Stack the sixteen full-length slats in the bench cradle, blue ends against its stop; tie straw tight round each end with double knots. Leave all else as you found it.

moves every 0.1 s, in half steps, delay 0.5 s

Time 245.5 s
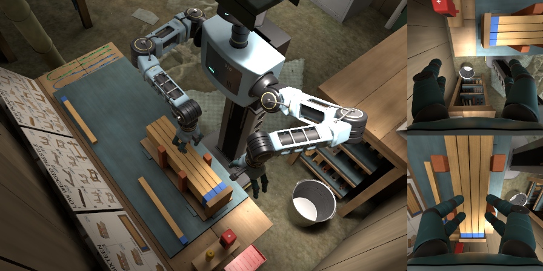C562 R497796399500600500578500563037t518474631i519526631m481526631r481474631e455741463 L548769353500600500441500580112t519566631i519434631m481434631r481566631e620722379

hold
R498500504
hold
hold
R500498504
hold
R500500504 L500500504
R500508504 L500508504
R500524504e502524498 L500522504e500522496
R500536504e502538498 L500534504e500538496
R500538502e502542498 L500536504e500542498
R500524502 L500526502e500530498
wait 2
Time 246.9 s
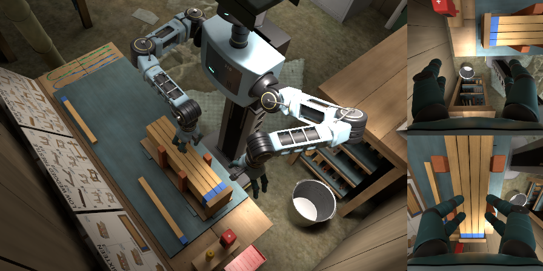C562 R497796399500600500578500563037t518474631i519526631m481526631r481474631e455741463 L548769353500600500440500580112t519566631i519434631m481434631r481566631e620722379

hold
hold
L500498504
hold
B500497501
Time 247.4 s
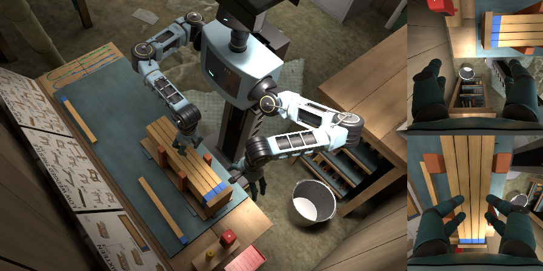C562 R497802399500600500578500563037t518474631i519526631m481526631r481474631e455747463 L548775353500600500441500580112t519566631i519434631m481434631r481566631e620728379

B499487504
B498473508
B498459512
B498449515
B497442517
B497440517
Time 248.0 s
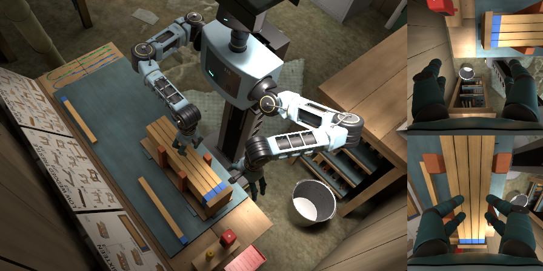C562 R497802399500600500578500563037t518474631i519526631m481526631r481474631e455747463 L548775354500600500440500580112t519566631i519434631m481434631r481566631e620728379

B497443517
B498450515
B498460512
B499474508
B499489503
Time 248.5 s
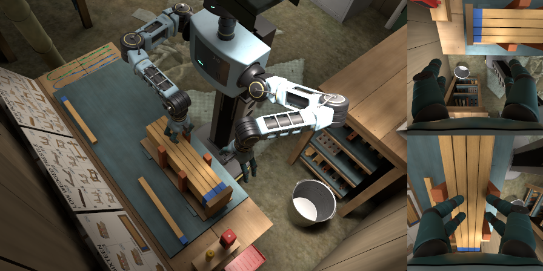C562 R487802415500600500575500566037t518474631i519526631m481526631r481474631e442747477 L540775372500600500437500578112t519566631i519434631m481434631r481566631e611727400

hold
hold
hold
hold
hold
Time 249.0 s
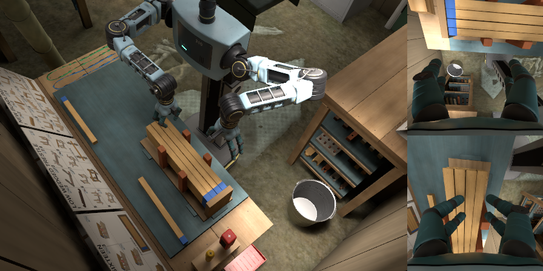C562 R475802432500600500571500570037t518474631i519526631m481526631r481474631e428747490 L530775391500600499433501574112t519566631i519434631m481434631r481566631e600728422

hold
hold
hold
R496500504500506500500t501504500i500495500m500495500r500505500
R487498511500514500500
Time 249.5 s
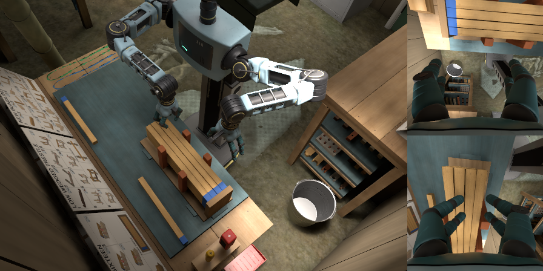C562 R476802431500600500571500570037t518474631i519526631m481526631r481474631e428747491 L531775390500600500433500574112t519566631i519434631m481434631r481566631e600728422

R472498519500526500500
R458500524500540500500t500501500
R445500532500554500500t500505499i500492498m500492498r500508498
R431502537500568500500t500501500i500497499m500497499r500503499
R418500547500580500500t500505499i500492498m500492498r500508498e444494558
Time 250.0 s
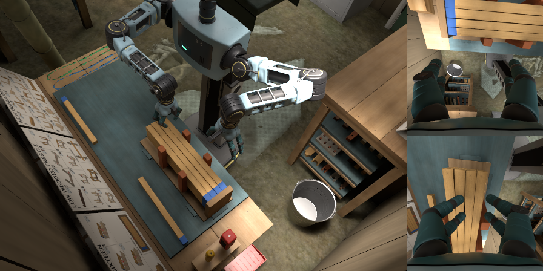C562 R476802431500600500572500570036t518474631i519526631m481525631r481474631e428747491 L531775390500600500433500574112t519566631i519434631m481434631r481566631e600728423

R407500556500592500500t500499501i500503501m500503501r500497501e439490571
R396500563500600500500
R389502570500608500500
R383502578502614500500m500503501
R380502583502618500500
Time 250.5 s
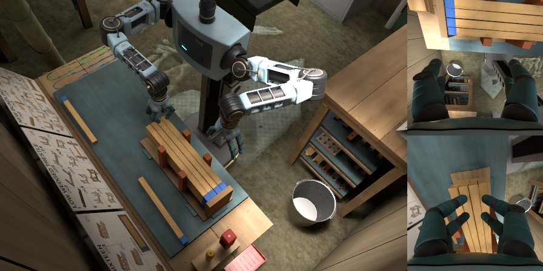C562 R468803435500600500589500546022t519480630i519518630m481518630r481482630e421747497 L531775391500600500433500574112t519566631i519434631m481434631r481566631e600728422

R378502589502622500500e454498617
R377504593502622500500e462496622
R379504597502622500500
R383504598502620500500
R389504598500616500500
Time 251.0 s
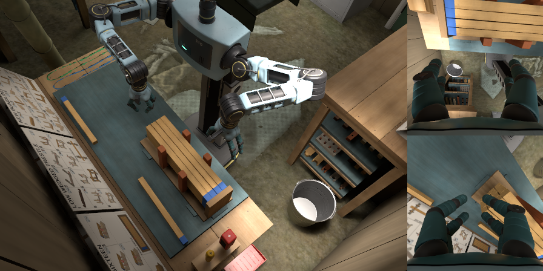C562 R447803447500600499598500479025t519479631i519520631m481520631r481480631e408747514 L531775391500600500433500574112t519566631i519434631m481434631r481566631e600728423

R395504597500612500500
R403506594500606500500
R407510594500602502500
R411516594500602502500e517508591
R411522596500602504500
